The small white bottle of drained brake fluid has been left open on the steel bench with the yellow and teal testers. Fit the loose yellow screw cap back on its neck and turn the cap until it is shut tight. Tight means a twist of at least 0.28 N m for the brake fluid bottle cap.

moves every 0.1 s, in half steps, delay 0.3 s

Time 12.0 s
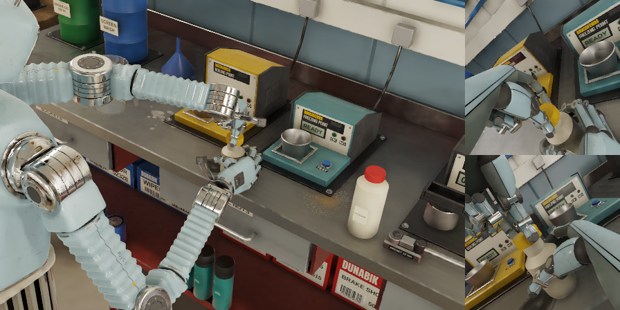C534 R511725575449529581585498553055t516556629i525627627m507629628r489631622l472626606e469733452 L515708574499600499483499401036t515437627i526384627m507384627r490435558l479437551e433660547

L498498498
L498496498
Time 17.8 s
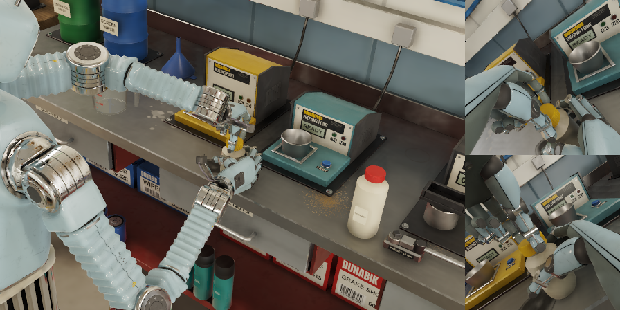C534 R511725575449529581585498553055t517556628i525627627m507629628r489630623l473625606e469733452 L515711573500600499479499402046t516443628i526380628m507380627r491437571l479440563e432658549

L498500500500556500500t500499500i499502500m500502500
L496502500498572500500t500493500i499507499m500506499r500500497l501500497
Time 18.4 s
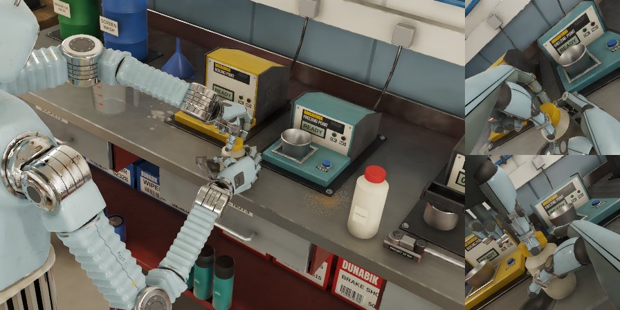C534 R511725575449529581585498553055t517556628i525627627m507629628r489630623l473625606e469733452 L514712574500600500440500420038t516439628i525384628m507384627r491437570l479440561e418656573

L498500500496576500500t501485498l501500497
L498500500496566500500r499500496l500500497
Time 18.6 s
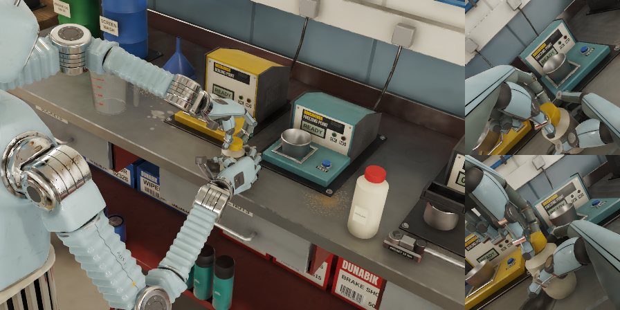C534 R511725575450529581585498553055t516556628i525626627m507629628r489630623l473625606e469733452 L514712574499600500417500444037t516437627i526384627m507384627r491437568l480440559e410656582

L500500500498562500500
L500500500498558498500r499500496l500500497
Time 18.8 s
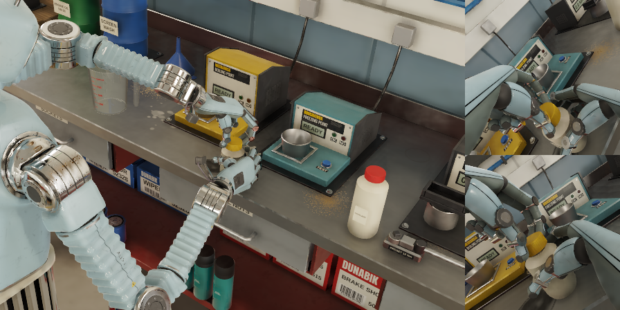C534 R511725575450530581585498553055t516555628i525626627m507628627r489630623l473625606e469733452 L514712574499600501404499472036t516437627i526384627m507384627r491437565l480439557e404657586

L500498498498552498500t497486498i498514498l501499497
L500498496498540498500
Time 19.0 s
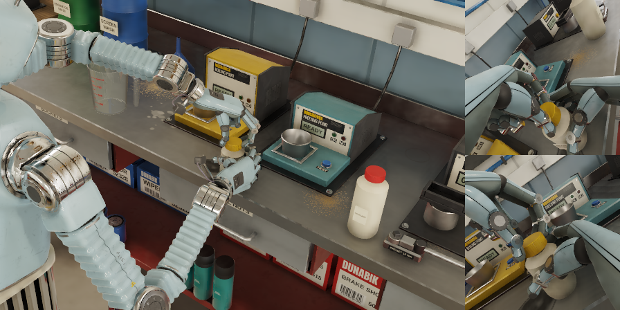C534 R511725575450530581585498553055t516555628i525626627m507628627r489630623l473625606e469733453 L513712574499600500401499489036t518436627i526383628m506384627r491438564l479439556e403657587

L498498496498526500500r500499498l500499498
L498498496498518500500
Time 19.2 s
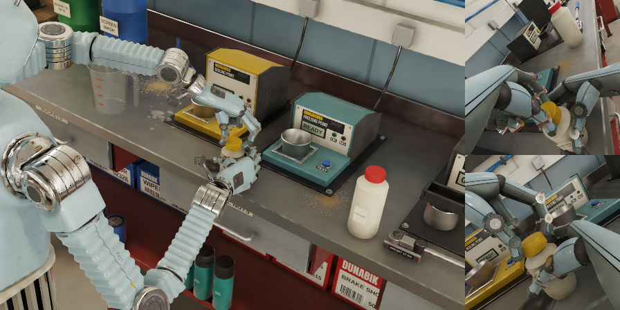C534 R511725575450530582585498552055t517555628i525626627m507628627r489630623l473625606e468733453 L514712575499600500401499511036t519436627i526383628m506385627r491438562l479439554e403660588

R500498500500500500500 L500500500500494500500
Lt496486497r499498499
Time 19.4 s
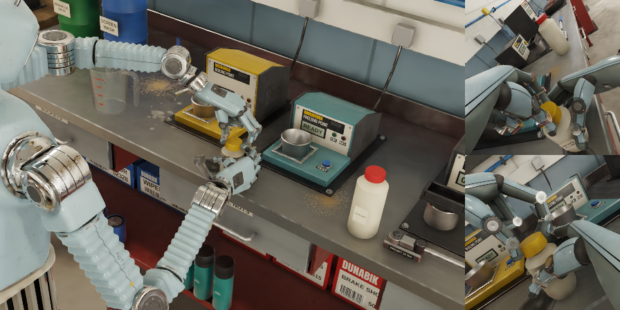C534 R511725575451530582585498552055t517555628i525626627m507628627r489630623l473624606e467734453 L514712575500600500404500527036t520436628i525383628m506385627r490438560l479438552e404665586

hold
hold
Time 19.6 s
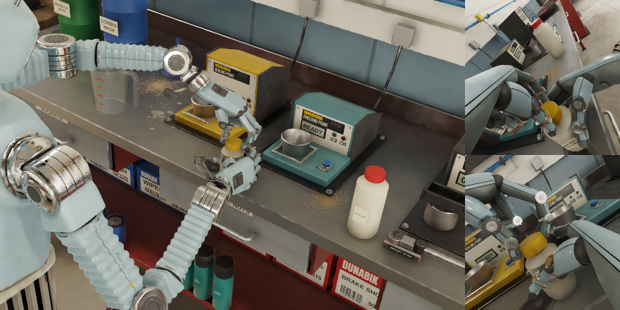C534 R511725575452530582586498551055t517555628i525626627m507628627r489630623l473624606e466734454 L514712575500600500404500529036t519436628i525383628m506386628r491437559l478438551e404665586

L498500498
Lt499493499i500507499m500506498
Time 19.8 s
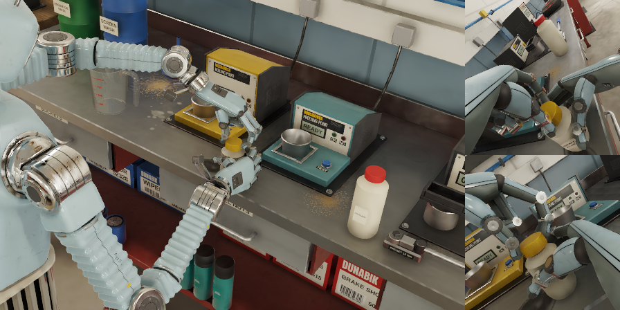C534 R511725575452530583586497551055t517555628i525626627m507628627r489630623l473624606e466734454 L514712575500600501403500525036t517437627i525383628m506385628r490436558l478438551e404664586

Lt500500501i500501500m500501500r500501500
Lt500502500i500498500m500498500r500501500
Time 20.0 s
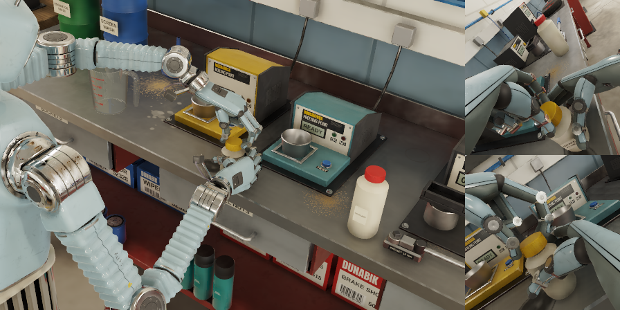C534 R511725575452530582586498551055t517555628i525626627m507628627r489630623l473624606e467734454 L514712575500600501403500525036t517437627i525383628m506385628r490436558l478438551e404664586

Lt500504500i500496500m500495500r501500500
R500500500 Lt499508500i500493500m500490500r500500502l500500502
